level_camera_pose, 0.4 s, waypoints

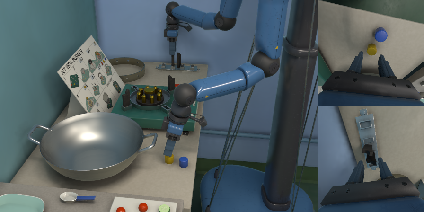R 60 763 1955, 0 100 0, -14 0 -99, 42. L 21 807 1129, -24 97 4, -16 0 -99, 45. Base. Camera 866, -1 49 87, 100 2 0
R515691739500600500486500401042 L505702532476597504484500401045 B500500500

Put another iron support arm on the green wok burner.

R515699738500600500485500401042
